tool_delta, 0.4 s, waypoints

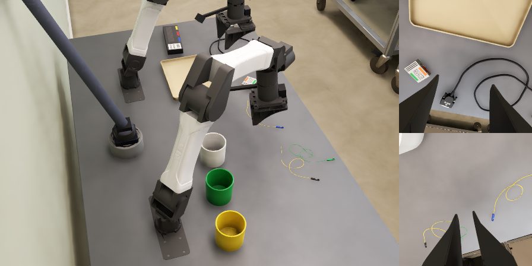R 163 884 917, 15 99 2, -3 -1 100, 21. L 83 853 1282, 3 100 -1, -28 2 96, 75. Camera 977, 0 72 70, 100 0 0

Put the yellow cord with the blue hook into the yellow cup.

R419550555501503517500 L500500500
